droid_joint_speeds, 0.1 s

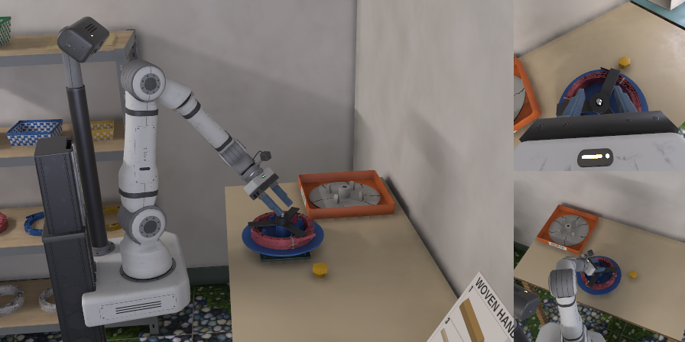R joints -19 2 140 -80 41 -54, 476 -6 145, 56 -48 -67, -66 -75 -1, 55. Torso joints 395. Base. Camera 45 -1660 1002, 19 90 -40, 97 -23 -4

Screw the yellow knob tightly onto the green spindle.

[0.80, -0.04, -0.45, 1.49, -0.41, -1.96, 0.50, 0.000, 0.000, 0.000, 0.00]
